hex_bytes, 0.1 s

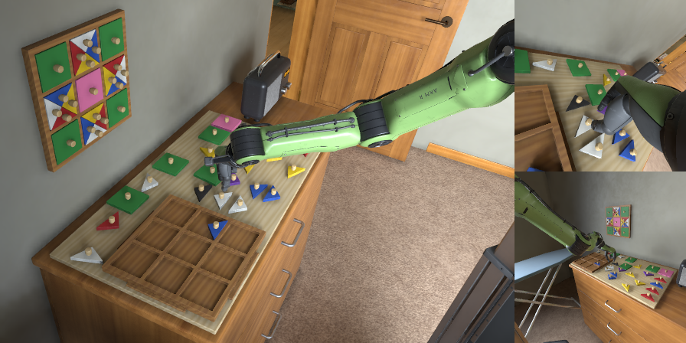R -5 726 882, -1 100 5, -29 -5 96, 13, tips 15 28 124, 15 66 126, 6 44 74, -10 40 66. Base. Camera 802, 7 61 79, 99 -11 0

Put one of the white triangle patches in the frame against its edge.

8017FA8608238027E3DD9800800800800800800800800800800800800800800800
